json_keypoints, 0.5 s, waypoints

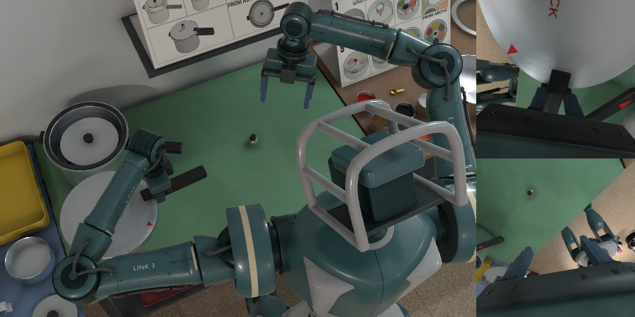R 414 60 319, -23 9 -97, -36 -93 0, 92. L 297 392 166, -1 1 -100, 95 32 -1, 30. Base. Camera -317 295 1307, 51 -9 -86, -16 -99 0
{"right": {"points": [442.2, 49.1, 435.1, 434.0, 112.4, 319.0, 394.0, 7.8, 318.9]}, "left": {"points": [298.1, 390.0, 285.8, 320.4, 399.8, 165.7, 273.2, 383.7, 166.0]}, "base": [0.0, 0.0, 0.000]}

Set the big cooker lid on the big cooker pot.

{"right": {"points": [455.9, 73.3, 386.6, 443.8, 146.0, 280.2, 382.8, 70.5, 279.7]}, "left": {"points": [405.3, 415.6, 325.8, 412.6, 423.0, 205.8, 394.8, 414.0, 205.9]}}
